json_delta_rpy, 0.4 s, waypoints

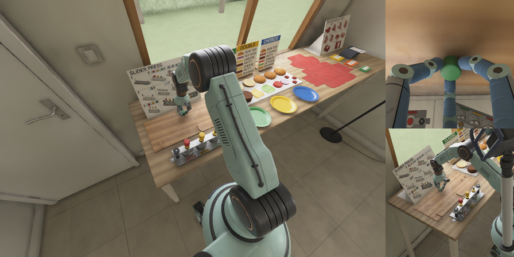R 576 -67 33, -1 0 -100, 53 84 -1, 26, tips 0 -19 147, 19 11 147, -19 11 147. Base. Head -30 55. Camera 34 174 670, 50 -29 -82, -50 -87 0

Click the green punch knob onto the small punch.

{"arm": {"position": {"x": -0.3, "y": -0.4, "z": 1.7}, "grip": 0.20, "thumb": {"thumb_x": 0.0, "thumb_y": 36.7, "thumb_z": -27.3}, "index": {"index_x": -42.4, "index_y": -24.3, "index_z": -39.9}, "middle": {"middle_x": 42.8, "middle_y": -25.1, "middle_z": -41.2}}, "base": {"forward": 0.0, "left": 0.1, "turn_left": 0.0}}
